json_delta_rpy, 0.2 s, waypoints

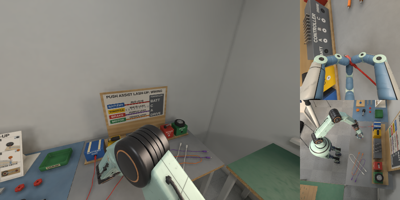R 529 155 80, 50 -47 -73, -50 53 -69, 8, tips 0 -10 129, 12 5 132, -12 5 132. Base. Head -19 23. Camera 61 179 739, 87 -30 -39, -33 -94 0

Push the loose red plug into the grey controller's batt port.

{"arm": {"position": {"x": 26.0, "y": -14.5, "z": 3.2}, "rotation": {"roll": -6.6, "pitch": -1.5, "yaw": 13.1}, "grip": 0.00, "thumb": {"thumb_x": 0.0, "thumb_y": 1.4, "thumb_z": -0.3}, "index": {"index_x": -12.0, "index_y": -1.5, "index_z": -7.0}, "middle": {"middle_x": 11.5, "middle_y": -3.0, "middle_z": -8.0}}, "base": {"forward": 0.1, "left": 0.0, "turn_left": 0.0}, "head": {"pan": -0.1, "tilt": -0.1}}
